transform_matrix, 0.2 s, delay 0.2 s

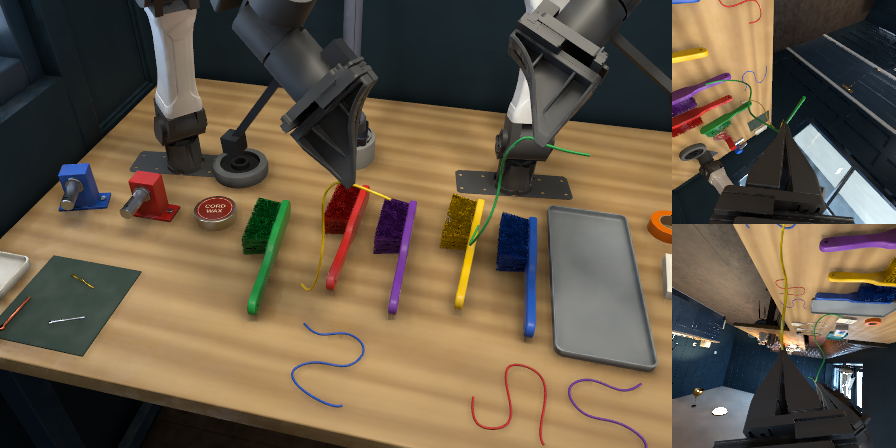R 415 32 1100, 35 69 -63, -93 19 -31, 0. L 387 239 1148, 51 -59 -63, 69 -16 71, 0. Camera 930 80 1474, -76 -9 -65, -11 99 0
right matrix: 0.094 -0.933 0.346 0.415 -0.696 0.187 0.694 0.032 -0.712 -0.306 -0.632 1.100; gripper: 0.000
left matrix: 0.516 0.685 0.514 0.387 0.794 -0.157 -0.587 0.239 -0.322 0.711 -0.625 1.148; gripper: 0.000

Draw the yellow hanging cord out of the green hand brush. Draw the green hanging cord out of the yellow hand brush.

right matrix: 0.032 -0.941 0.336 0.420 -0.725 0.210 0.656 0.049 -0.688 -0.265 -0.676 1.029
left matrix: 0.515 0.686 0.513 0.387 0.794 -0.157 -0.587 0.239 -0.322 0.710 -0.626 1.148
